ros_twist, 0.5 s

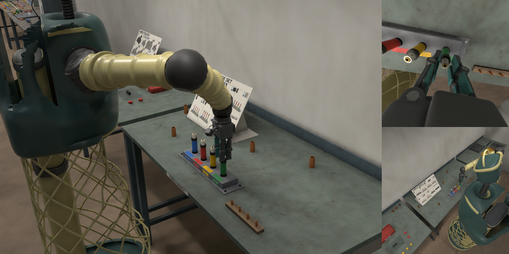R 536 -354 135, 0 0 -100, 5 -100 0, 26. Base. Camera -44 -1700 957, 29 86 -43, 94 -34 -5

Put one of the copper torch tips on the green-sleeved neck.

twist: {linear: {x: -0.001, y: 0.001, z: 0.056}, angular: {x: 0.00, y: 0.00, z: 0.00}}
gripper: {position: 0.026}
cmd_vel: {linear: {x: 0.000, y: 0.000}, angular: {z: 0.000}}
